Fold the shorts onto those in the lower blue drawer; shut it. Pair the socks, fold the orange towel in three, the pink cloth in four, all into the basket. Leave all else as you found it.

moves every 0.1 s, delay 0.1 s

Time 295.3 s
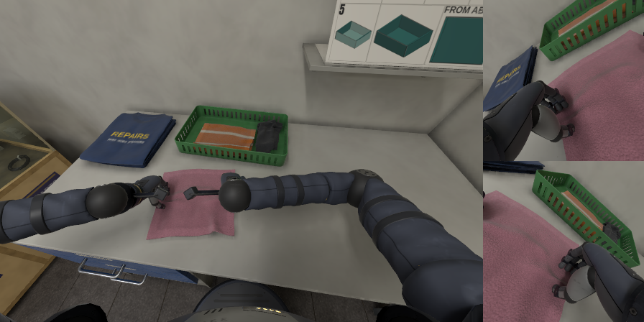C548 R489629332491600503497497600032t515521625i521566626m504569625r488565622l472567609e574589312 L436629329509600503506503400031t514480625i521435626m504433625r488434622l472433609e365558265 E500549

Rt500506500i500494500r500495500l501495500 Lt500493499i500506499m500504500r500505500l500505500
R500504500t500507500i500494500m500496501r500495500l500495500 L499504501t500492499i500506499m499505500r500505500l500505500
Rt500507499i500493499m500496500r500495500l500495500 Li500506500m499505500r500505500l500505500
Rt500508499i500493499m500495500r500495500l500495500 Lt500495500m500504500r500505500l500505500
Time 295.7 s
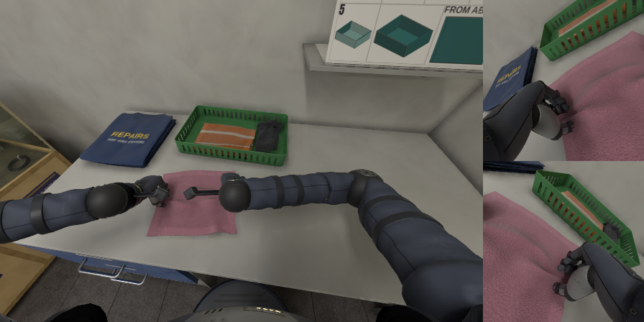C548 R489629332491600502497497600020t515526625i521559626m504563625r488558622l472560609e574589312 L436629330509600503506503400017t515472624i521442625m504439625r488441622l472440609e365558265 E500549

Rt500507499i500494499m500495500r500495500l500495500 Lt500495500i500505500m500504500r500505500l500505500
Rt500507500i500494500r500495500l500495500 Lt500494500i500507499m500504500r500505500l500505500
Rt500502500i500494500m500496501r500495500l500495500 Lt500498499i500508499m500504500r500505500l501505500
Ri500493499m500496500r500495500l500495500 Lt500498499i500503499m500505500r500505500l501505500
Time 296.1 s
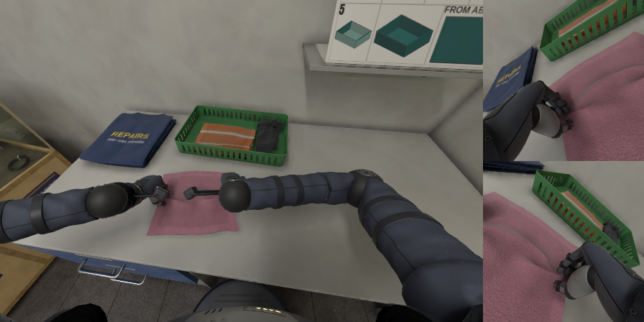C548 R489629332491600503497497600013t515528625i521554627m504558625r488552622l472554609e574589312 L436629330509600504506503400013t515472625i521445626m504443625r488447622l472447609e365558265 E500549

Ri500498499m500495500r500495500l500495500 Lm500505500r500506500l500504500
R500504499m500495500 L499504499m500505500l500503500
Rm500495500 Lm500506500
Rm500495500 Lt500489498i500505498m500502499r500501499
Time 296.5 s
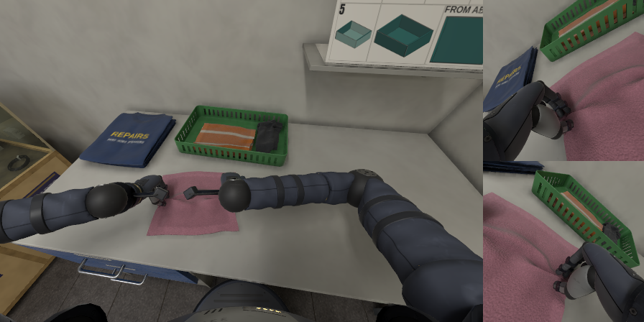C548 R489629332491600503497497600011t515526625i521551626m504554626r488547622l472549609e574589312 L436629330509600504506503400012t515473625i521446626m504447626r488452622l472451609e365558265 E500549

Rm500494500 Lt502474492i499513495m501505497
Rt501513497i499494498m500498499 Lt504461484i498520491m501508495
R501504499t502529491i498486494m501495496 Lt505460481i498520491m501509495
Rt505541483i498480491m501492495 Lt505460481i498519491m501510495
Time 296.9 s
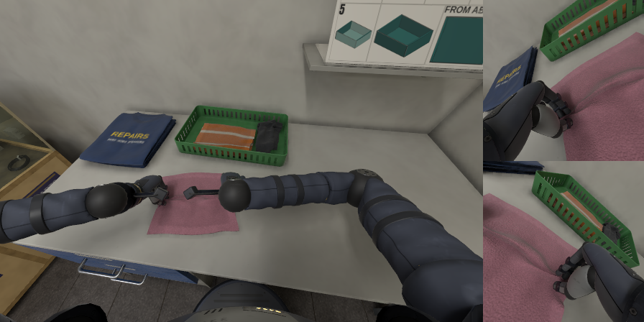C548 R489629332491600503497497600007t515528625i521549625m504550625r488547622l472549609e574589312 L436629330509600503506503400004t515469624i521450624m504449624r488453621l472451609e365558265 E500549

Rt506543480i499478489m501490495 Li498520490
R500504500 L499505500t505460480m500511495
Rt505542479i498478488 Lt505459480i498521490m500512495r500501500
R499503500m499490495
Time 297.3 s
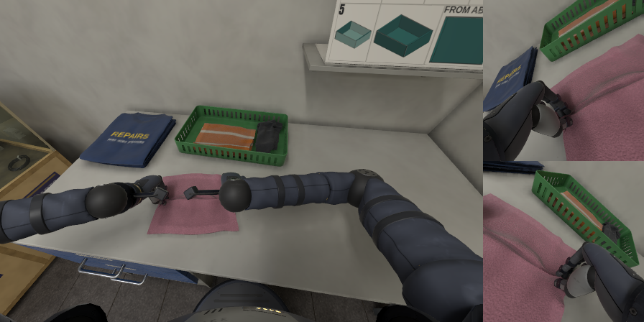C548 R489629332491600503497497600002t516531625i521548625m506549625r488547622l472549609e574589312 L436629330509600504506503400004t515468624i521451625m504449625r488452622l472451609e365558265 E500549

hold
L498505500t505458479m497512494
L498504500i497520489
hold
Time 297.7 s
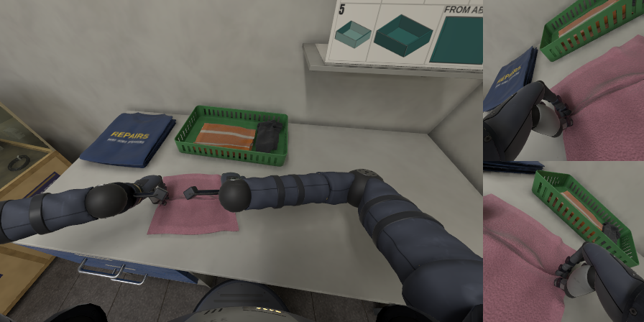C548 R489629331491600502497497600002t516532625i522549625m508549625r488547622l472549609e574589312 L436629330509600504506503400004t516469625i522452625m508450625r487453622l472451609e365558265 E500549

hold
L499505500
hold
Li497520490
hold
R500504501
Lt505457479i498520489
hold
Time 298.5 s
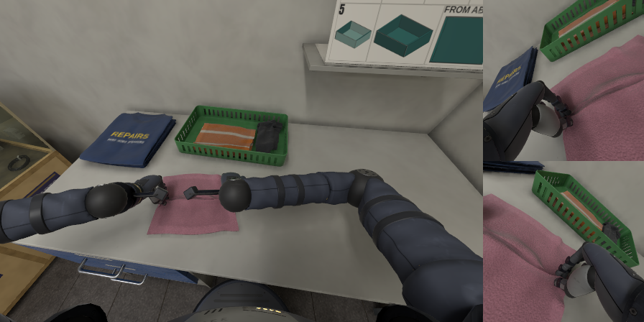C548 R489629332491600502497497600002t516532625i522549625m508549625r488547622l472549609e574589312 L436629330509600504506503400003t515469625i521452625m508450625r487453622l472451609e365558265 E500549

hold
R499503500
hold
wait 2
R500498502 L498500501
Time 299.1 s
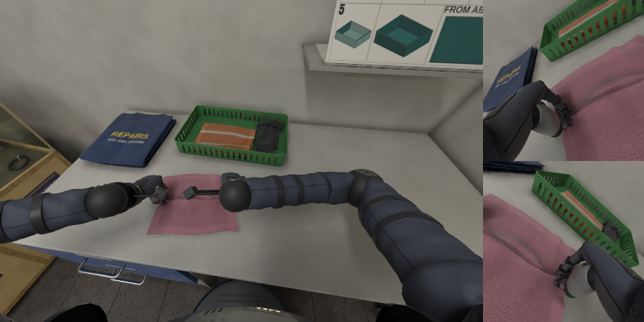C548 R489629331491600502497497600002t516532625i522549625m508549625r488547622l472549609e574589312 L436629330509600503506503400003t515469625i521452625m508450625r487453622l472451609e365558265 E500549

R500493503 L498494503499501500500
R500486505 L499487505499502500500i498521489
R501479506499500500500 L500479506
R502476508 L501476508
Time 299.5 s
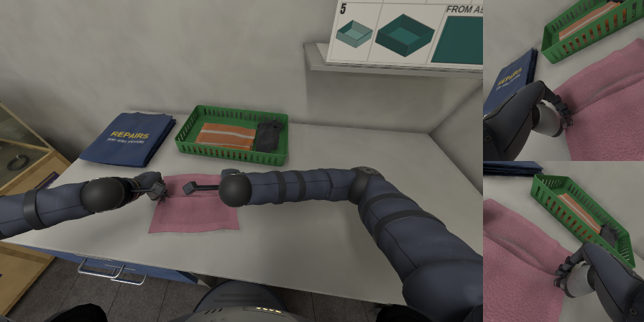C549 R489623333491600502497498600002t516532625i522549625m508549625r488547622l472549609e575586313 L436623331509600502504502400003t516469625i521451625m508450625r488453622l472451609e365557264 E500549

R502476510 L501475510499501500500
R502476512e501483507 L501476513
R502477513 L502477515
R502478515 L503478515
